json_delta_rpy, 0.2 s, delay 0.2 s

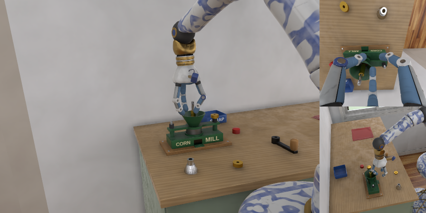R 556 130 160, -1 0 -100, 51 86 -1, 36, tips 0 -26 147, 23 13 147, -22 13 146. Base. Camera -213 364 369, 96 -17 -23, -19 -98 -8

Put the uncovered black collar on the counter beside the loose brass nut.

{"arm": {"position": {"x": 17.7, "y": 12.9, "z": -12.2}, "rotation": {"roll": 0.0, "pitch": -0.1, "yaw": -8.7}}}
